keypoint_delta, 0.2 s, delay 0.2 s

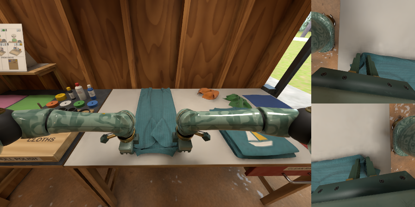R 116 482 311, 0 99 14, 0 14 -99, 17. L -114 482 302, 0 99 14, 0 -14 99, 18. Base. Head 0 35. Camera 1317, 0 58 81, 100 0 0

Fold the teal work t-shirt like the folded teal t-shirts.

R500501505500501489500498508 L500503505501502489501499510 B500500500
